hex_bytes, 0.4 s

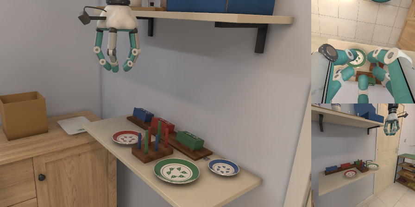R -93 134 714, 0 100 0, 14 0 99, 36, tips 0 -29 147, 23 -7 147, 14 20 147, -14 20 147, -23 -7 147. Base. Camera 534, 1 32 95, 100 -4 0

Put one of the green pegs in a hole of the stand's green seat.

8067E87FD800800800D258008268078017FE8027FE8008028028008028017FA801800800800
